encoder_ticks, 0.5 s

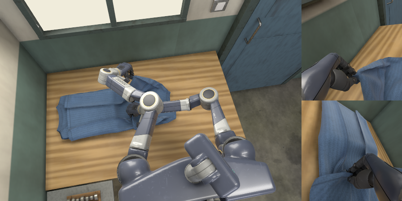R joints -4 75 -103 73 56 -42 38, 453 184 20, 0 0 -100, 56 83 0, 0, tips 14 43 124, 23 54 127, 5 47 124, -12 47 122, -28 48 109. L joints -20 94 107 61 -53 -80 -80, 656 158 159, 0 -28 -96, -82 55 -16, 0, tips 14 -38 124, 21 -52 126, 5 -49 125, -12 -47 121, -28 -49 109. Torso joints 519. Base. Camera 0 174 1314, 38 -8 -92, -17 -98 2
2000,2905,879,2884,2689,1572,2475,0,14,43,124,23,54,127,5,47,124,-12,47,122,-28,48,109,1821,3118,3261,2744,1450,1136,1135,0,14,-38,124,21,-52,126,5,-49,125,-12,-47,121,-28,-49,109,519,0,0,2048

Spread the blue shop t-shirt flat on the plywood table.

2015,2909,881,2903,2693,1581,2459,0,20,79,103,18,29,115,5,38,119,-12,47,122,-27,48,109,1821,3118,3261,2744,1450,1136,1135,0,20,-75,104,19,-28,114,5,-38,120,-12,-47,121,-28,-49,109,519,0,0,2048
